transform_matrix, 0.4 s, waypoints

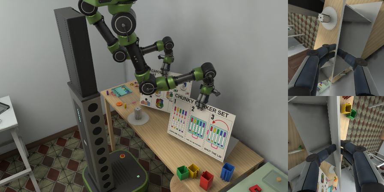R 427 -469 298, -42 -10 -90, -88 -19 43, 0, tips 0 -6 144, 12 8 147, -12 7 147. L 496 -22 300, -42 -17 -89, 83 33 -46, 0, tips 0 8 144, 12 -6 145, -12 -6 146. Base. Camera -472 -1254 1169, 44 70 -56, 83 -55 -3
right matrix: 0.213 -0.882 -0.420 0.427 -0.977 -0.188 -0.100 -0.469 0.009 0.432 -0.902 0.298; gripper: 0.000; thumb: 0.000 -0.006 0.144; index: 0.012 0.008 0.147; middle: -0.012 0.007 0.147
left matrix: -0.369 0.827 -0.423 0.496 0.929 0.328 -0.168 -0.022 0.000 -0.456 -0.890 0.300; gripper: 0.000; thumb: 0.000 0.008 0.144; index: 0.012 -0.006 0.145; middle: -0.012 -0.006 0.146
base: 0.000 0.000 0.000

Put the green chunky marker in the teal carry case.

right matrix: 0.112 -0.893 -0.435 0.398 -0.994 -0.102 -0.048 -0.453 -0.001 0.438 -0.899 0.338; thumb: 0.000 0.019 0.129; index: 0.012 -0.014 0.134; middle: -0.012 -0.015 0.135
left matrix: -0.267 0.876 -0.402 0.515 0.964 0.245 -0.106 -0.015 0.006 -0.416 -0.909 0.340; thumb: 0.000 -0.017 0.129; index: 0.012 0.014 0.135; middle: -0.012 0.017 0.133
